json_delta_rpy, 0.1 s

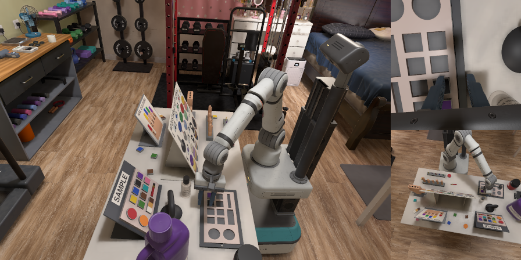R 443 397 830, 10 17 -98, 99 -7 9, 34. Camera 553 981 1607, -7 -80 -59, -100 5 5

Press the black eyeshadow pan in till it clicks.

{"arm": {"position": {"x": 0.0, "y": -1.0, "z": 9.9}}}
